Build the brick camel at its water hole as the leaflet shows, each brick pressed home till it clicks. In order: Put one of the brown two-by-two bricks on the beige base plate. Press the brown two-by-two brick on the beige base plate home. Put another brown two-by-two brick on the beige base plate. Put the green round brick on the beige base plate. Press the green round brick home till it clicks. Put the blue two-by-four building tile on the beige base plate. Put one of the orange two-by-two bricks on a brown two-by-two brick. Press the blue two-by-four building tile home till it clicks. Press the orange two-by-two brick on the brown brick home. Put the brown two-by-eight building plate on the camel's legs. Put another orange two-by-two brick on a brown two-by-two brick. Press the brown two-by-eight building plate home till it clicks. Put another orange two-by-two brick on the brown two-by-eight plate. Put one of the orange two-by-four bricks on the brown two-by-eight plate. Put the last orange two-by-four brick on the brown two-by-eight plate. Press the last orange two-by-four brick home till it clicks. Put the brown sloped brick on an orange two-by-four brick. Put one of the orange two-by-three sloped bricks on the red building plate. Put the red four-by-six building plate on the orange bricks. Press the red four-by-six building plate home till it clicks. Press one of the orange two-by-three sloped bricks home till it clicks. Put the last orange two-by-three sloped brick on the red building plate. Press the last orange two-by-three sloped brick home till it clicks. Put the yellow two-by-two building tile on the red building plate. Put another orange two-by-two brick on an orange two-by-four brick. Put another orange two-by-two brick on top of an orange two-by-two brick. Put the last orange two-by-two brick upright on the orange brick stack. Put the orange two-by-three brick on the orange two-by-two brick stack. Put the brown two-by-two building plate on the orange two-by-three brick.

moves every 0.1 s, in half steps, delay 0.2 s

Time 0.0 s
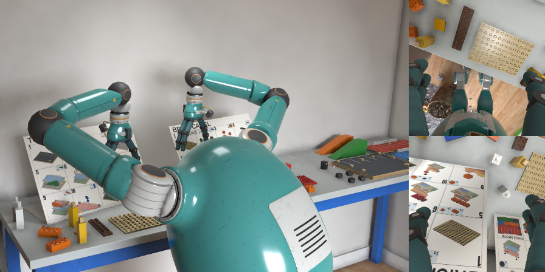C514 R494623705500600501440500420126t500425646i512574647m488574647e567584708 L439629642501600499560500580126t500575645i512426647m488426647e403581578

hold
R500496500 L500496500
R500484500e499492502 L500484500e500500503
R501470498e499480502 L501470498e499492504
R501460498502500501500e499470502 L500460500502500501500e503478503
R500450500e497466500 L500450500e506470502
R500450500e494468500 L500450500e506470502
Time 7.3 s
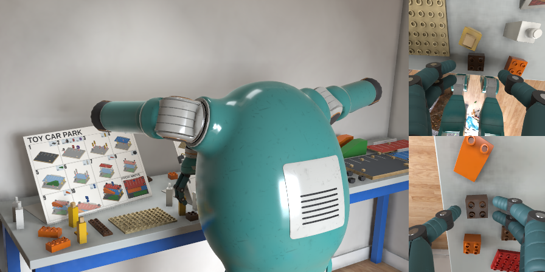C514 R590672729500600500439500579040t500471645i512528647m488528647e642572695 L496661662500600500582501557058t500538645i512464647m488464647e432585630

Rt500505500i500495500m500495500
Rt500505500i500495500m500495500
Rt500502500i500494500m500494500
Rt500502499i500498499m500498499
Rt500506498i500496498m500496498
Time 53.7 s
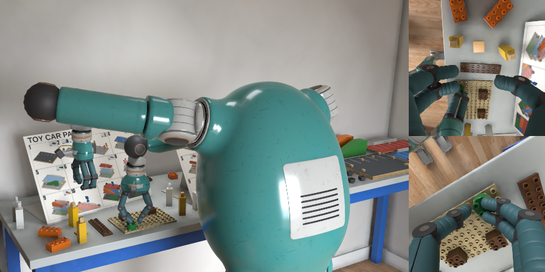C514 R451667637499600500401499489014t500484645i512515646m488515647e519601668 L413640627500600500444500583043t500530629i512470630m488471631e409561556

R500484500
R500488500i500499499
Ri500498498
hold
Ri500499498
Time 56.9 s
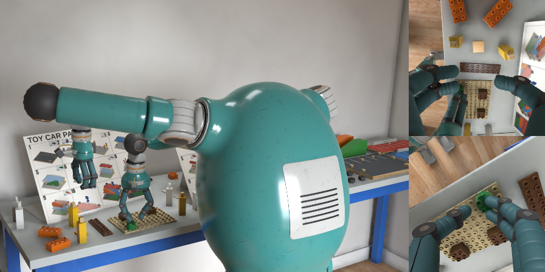C514 R451665637500600500401500489017t500484645i512518649m488518648e519600669 L413640627500600500444500583043t500530629i512470630m488471631e409560556

R501498498t500496500i500503499m500502499
R501484498t500488500i500512499m500511499
R502466501t500480500i500520500m500520500e500478513
R516448512t500482500i500518500m500519500
R536436523500498500500 L503502500
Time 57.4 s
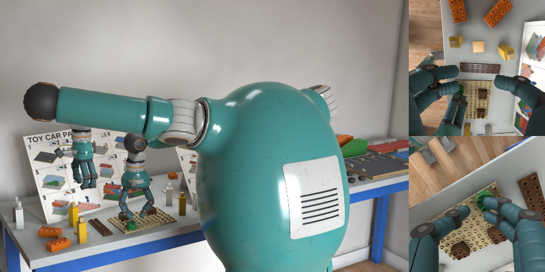C514 R452661637500600500401500489034t500473646i512525647m488524647e519598670 L413640627500600500444500583043t500530629i512470630m488471631e409560556

R557444538500496500500 L516502509
R576460547498494499500 L534504519500498500500
R586476553498494499500 L556506533500496500500e491512538
R586484556500494500500 L576506544500494500500e490514555
R588492557500494497500 L587506549500492500500e491522572
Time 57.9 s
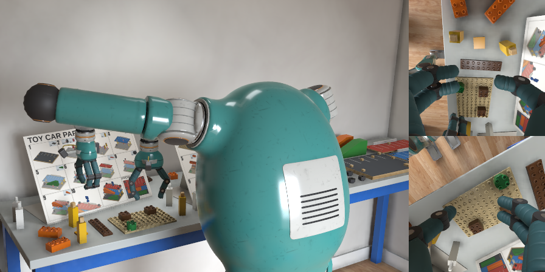C514 R466648646499600500401499486057t500462645i512536646m488537647e531595689 L418640630500600500443500582043t500530629i512470630m488471631e408562560

R589498556500494497500 L593508551500490500500e493528579
R589502556500494497500 L596510551500490500500e498530588
R588500557498494499500 L595506553500490500500e507528596
R589502556498494499500 L595508553501488498500
R589500556501492498500 L595508553501488498500
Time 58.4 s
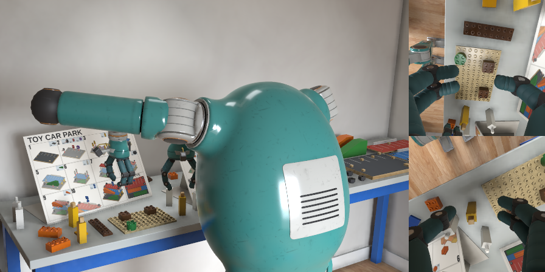C514 R490646662499600500402499480057t500462645i512536646m488537647e555596705 L443642644499600500436500577043t500530629i512470630m488471631e407569583

R589502556501492498500 L594510550498488499500
R586500556498492499500 L594508550498488499500
R586502556498492499500e608478519 L595506553501488498500e545518597
R588502555500492500500 L595506553501488498500
R589500556501492498500 L593506551500488500500
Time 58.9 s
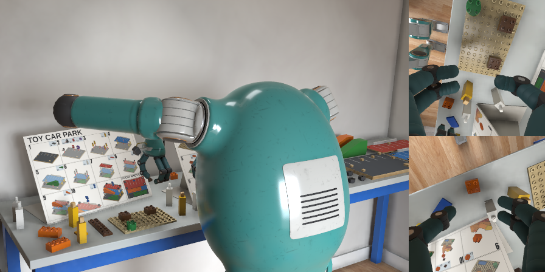C514 R517646679499600500404499472057t500462645i512536646m488537647e584592713 L472644659500600500427500568043t500530629i512470630m488471631e416577611

R589500556500492497500 L594506550500486500500
R588502555498494499500 L596506551501486498500
R586500556500494500500 L596506551501488498500
R588500557500492500500 L593504551500490500500
R589500556500492500500 L593502551500490500500
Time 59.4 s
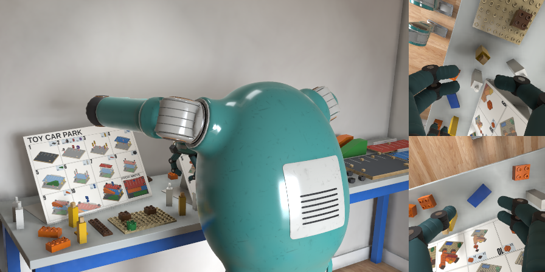C514 R541647695500600500406500466057t500462645i512536646m488537647e615583710 L498646674500600499419501559043t500530629i512470630m488471631e435581634

R588502555500492500500 L596502551501488498500
R586500556500492500500 L594508550503488500500
R588500557500492500500 L589524547503490500500
R588500557501494498500 L580542545501492498500
R586502556501494498500 L561562534501492498500
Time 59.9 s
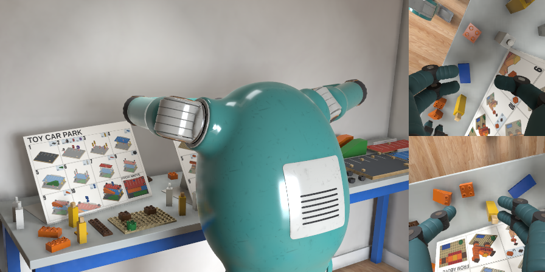C514 R563647709499600500409499459057t500462645i512536646m488537647e638569698 L521648686500600499414500551043t500530629i512470630m488471631e461584648

R586502556500492500500 L540576521500494500500
R588504555500492500500 L519568511503496500500
R588508555500494500500 L506548505503496500500
R585516555500494500500 L499524502
R583526553500494500500 L498508499
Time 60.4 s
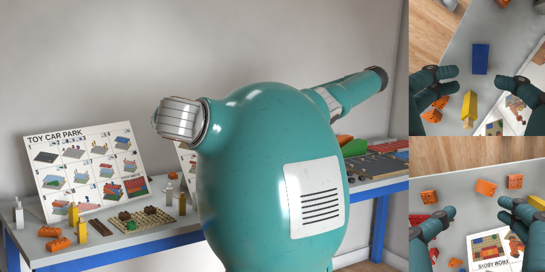C514 R588647725499600500412499453057t500462645i512536646m488537647e647558688 L534664693500600500411500546043t500530629i512470630m488471631e475593650

R574540548
R560550538501496498500 L500500500
R537550521
R516540509500498500500
R503522503
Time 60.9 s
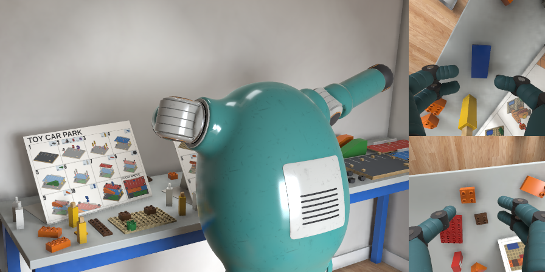C514 R608657737500600500414500450057t500462645i512536646m488537647e648560688 L534666693500600500411500545043t500530629i512470630m488471631e475593649

hold
R500500500501500498500
hold
hold
L497512500
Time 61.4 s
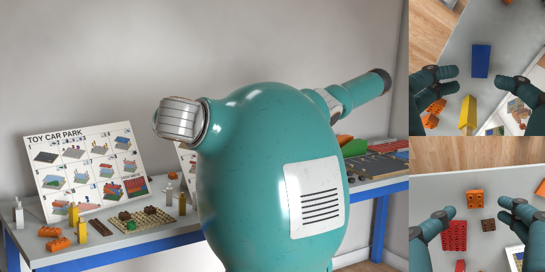C514 R609661738500600500414500449057t500462645i512536646m488537647e648562688 L534666693500600500411500545043t500530629i512470630m488471631e475593649

L496526502
L496540502
L496546502500498500500
L497542500
L500532500
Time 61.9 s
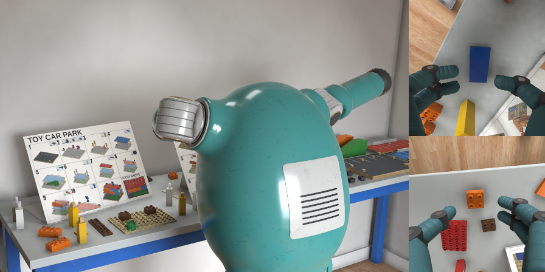C514 R609661738500600500414500449057t500462645i512536646m488537647e648562688 L533674693500600500410500544043t500530629i512470630m488471631e476597648

L500522500
L500516500
hold
hold
hold
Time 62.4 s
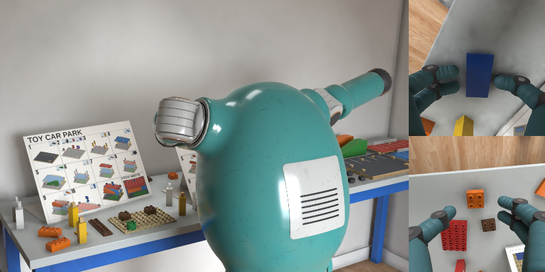C514 R609661738500600500414500449057t500462645i512536646m488537647e648562688 L533680693500600500410500544043t500530629i512471630m488471630e477600648

L500502500
L500504500
L500500500i500500501
Lm500499501
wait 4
L500498500t500497500i500502500m500502500
L500494500t500494500i500505500m500505500
Li500505500
Li500505500m500505500
Lt500498500i500505500m500505500
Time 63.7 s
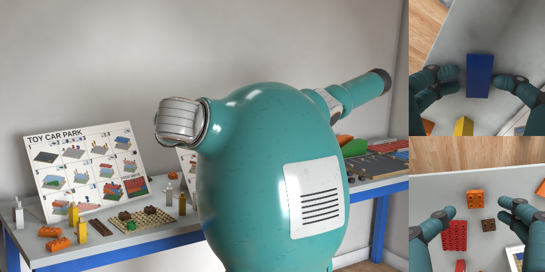C514 R609661738500600500414500449057t500462645i512536646m488537647e648562688 L533679693500600500410500544037t500527629i512473631m488473631e477600648

Lt500498500i500505500m500505500
Lt500498500i500505500m500505500
Lt500497500i500505500m500505500
Lt500497500i500505500m500505500
Lt500500499i500501500m500501500
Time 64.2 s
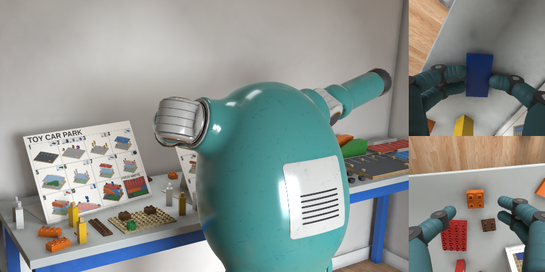C514 R609661738500600500414500449057t500462645i512536646m488537647e648562688 L533679693500600500410500544026t500523630i512480631m488480631e477600648

Lt500498498i500502499m500501499
Li500502498m500502498
Lt500495499i500503499m500503499
Lt500495499
R500508503t500505500i500495500m500495500
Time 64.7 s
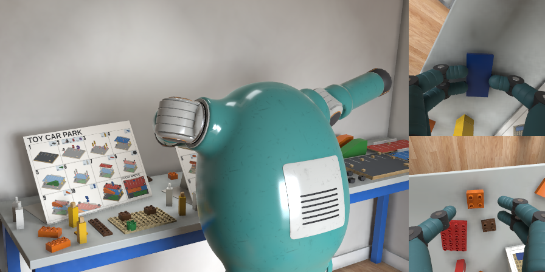C514 R609661738500600500414500449057t500462645i512536646m488537647e648562688 L533679693500600500410500544025t500524629i512481630m488481630e477600648

R500522506
R502536507t500505500i500495500m500495500 Lt500496498
R502544504t500505500i500495500m500495500
R500542503t500505500i500495500m500495500
R499532502t500505500i500495500m500495500
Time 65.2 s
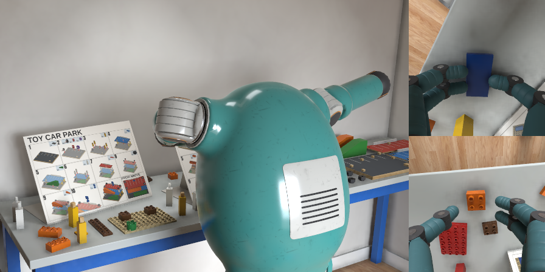C514 R609667739500600500414500449048t500467645i512532647m488532647e647567690 L533679693500600500410500544025t500523630i512481631m488481631e477600648

R500520500t500505500i500495500m500495500
Rt500505500i500495500m500495500
Rt500505500i500495500m500495500
R500500500t500505500i500495500m500495500
Rt500505500i500495500m500495500
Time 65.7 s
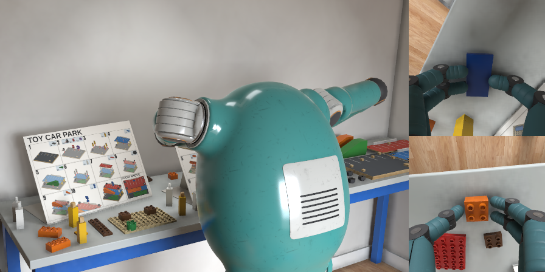C514 R609673739500600500414500449033t500474645i512525647m488525647e646571691 L533679693500600500410500544025t500523630i512481631m488481631e477600648

Rt500500499i500499500m500495500
Rt500503499i500498499m500498499
Rt500506498i500496499m500496499
Rm500497499
Rt500507498i500496499
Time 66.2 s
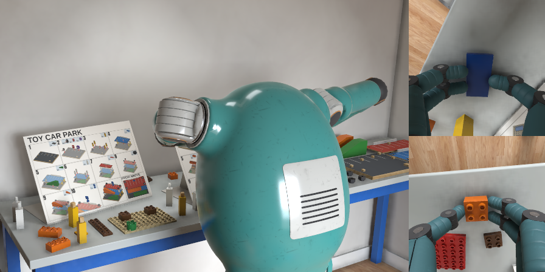C514 R609673739500600500414500449029t500476645i512522647m488522647e646571691 L533679693500600500410500544025t500523630i512481631m488481631e477600648

Rm500496499
L500498500
L500492500
L500482500
L500478500
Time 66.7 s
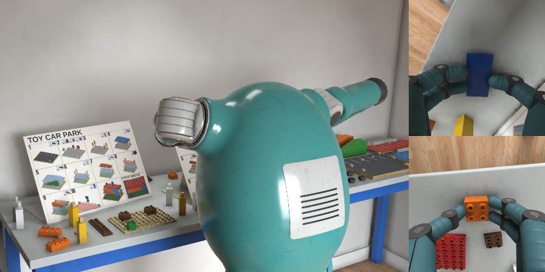C514 R609673739500600500414500449028t500477645i512522647m488522647e646571691 L533678693500600500410500544025t500523630i512481631m488481631e477600648

L497466500
L494448498498504499500
L488432490498508499500
L472420481499510502500
L455422469500512500500
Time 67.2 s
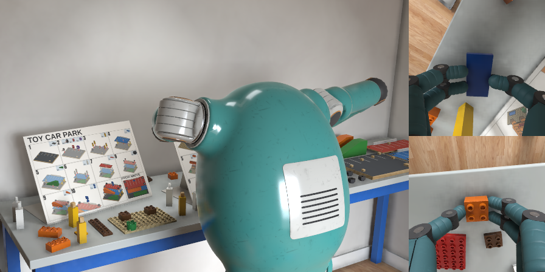C514 R609673739500600500414500449028t500477645i512522647m488522647e646571691 L531666692500600500412501547025t500523630i512481631m488481631e472593649

L440434459500514500500
R500500500 L428450451499514502500
L422466446497516500500
L419480444498518499500
L416490441500518500500
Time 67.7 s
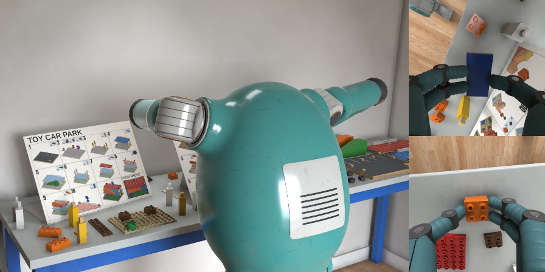C514 R609673739500600500414500449028t500477645i512522647m488522647e646571691 L516650682500600500418500557025t500523630i512481631m488481631e450584643

L415498442499516502500
L415506442497516500500
L418512442497518500500
L418522442499518502500
L421536448499516502500
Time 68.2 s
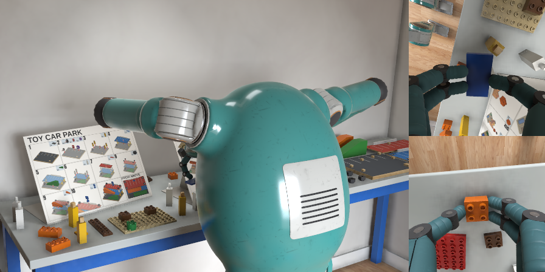C514 R609673739500600500414500449028t500477645i512522647m488522647e646571691 L491649665501600500430501571025t500523630i512481631m488481631e427582626

L428550451500514500500
L442564460499514502500e466518442
L458576472499512502500e483526462
L476572485500508500500e494530476
L490554494500506500500
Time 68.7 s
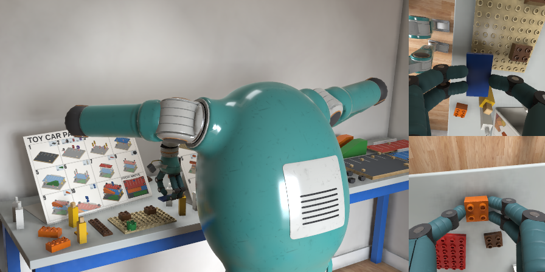C514 R609673739500600500414500449028t500477645i512522647m488522647e646570691 L474664652500600499440500580025t500523630i512481631m488481631e416587609

L498532499
L500514500
hold
hold
L497506500
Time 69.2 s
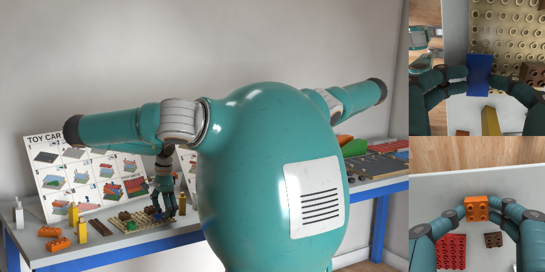C514 R609673739500600500414500449028t500477645i512522647m488522647e646571691 L472672651500600499442501582025t500523630i512481631m488481631e417591608

L496512499500502500500
L497512497
L500510500
L502512501
L502512501
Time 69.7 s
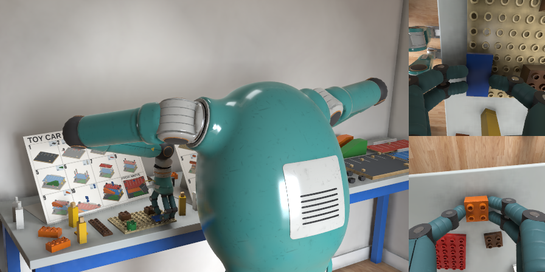C514 R609673739500600500414500449028t500477645i512522647m488522647e646571691 L472675651500600500443501582025t500523630i512481631m488481631e417592607

L501506498
L500502497
L497504497
hold
L497504500
hold
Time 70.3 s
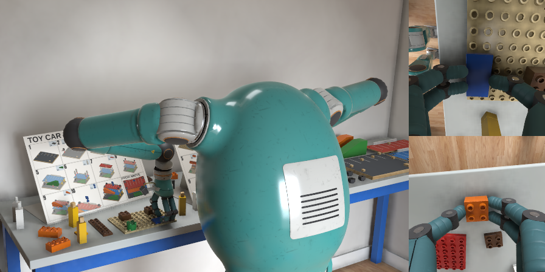C514 R609673739500600500414500449028t500477645i512522647m488522647e646571691 L472676651500600500443501582025t500523630i512481631m488481631e417593607

Rt500505499 L497506500
L498506499
hold
hold
L500500500
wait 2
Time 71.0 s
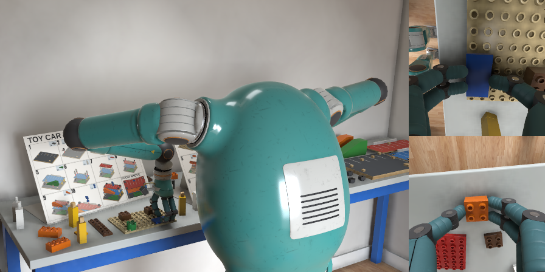C514 R609673739500600500414500449028t500477646i512522647m488522647e646571691 L472676651500600499443501582025t500523630i512481631m488481631e417593607

hold
L500502500t500497499i500502499m500502499
L498504499t500499500i500501500m500501500
Lt500501500i500499500m500499500
Lt500503500i500497500m500497500
L498496499t500505500i500495500m500495500
L500488500t500506501i500492500m500493500
L500482503t500503500i500494500
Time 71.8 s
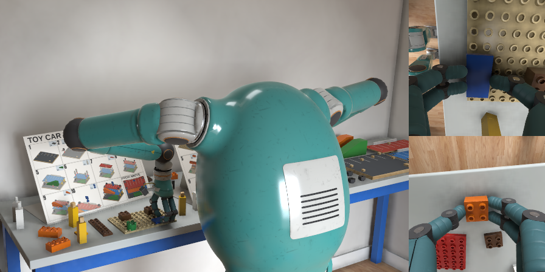C514 R609673739500600500414500449028t500477646i512522647m488522647e646571691 L472676651500600499443501582032t500527630i512478631m488478631e417593607

L500482500t500500499
L500488500i500499500
Lt500499500
L500500500
hold
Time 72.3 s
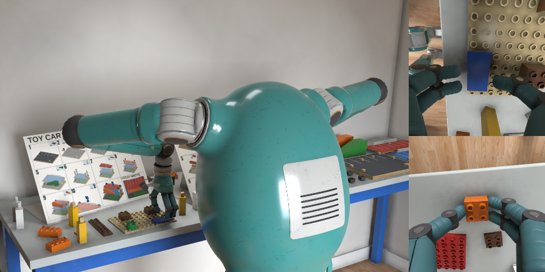C514 R609673739500600500414500449028t500477646i512522647m488522647e646571691 L472673651500600499443501582038t500528629i512473631m488474631e416591607

Lt500495500i500505500m500504500
Lt500488500i500512500m500512500
Li500512500m500512500
Lt500501499i500501499m500501499
Lt500498498i500503498m500503498
L500502500503500500500t500501500i500503500m500503500
Lt500498500
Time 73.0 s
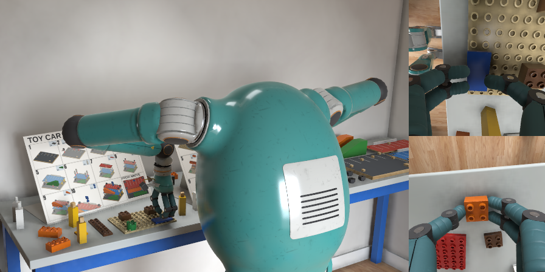C514 R609673739500600500414500449028t500477646i512522647m488522647e646571691 L472673651500600499443501582022t500520629i512482630m488482630e416591607

L500508500t500496501
L502514501t500496499i500503499m500502499
L500514500t500492497i500506497m500506497
L500510500t500500499i500501499m500501499
L500508500t500500501i500498501m500499501
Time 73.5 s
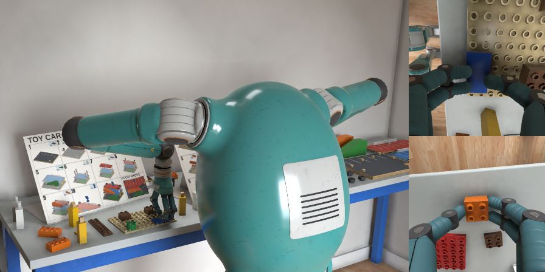C514 R609673739500600500414500449028t500477646i512522647m488522647e646571691 L472675651500600501443500582010t500515628i512488630m488487630e416593607

L500508500t500502502
L500508497
L500512497m500498501
L498516496t500501502i500497502
L500518494m500497502
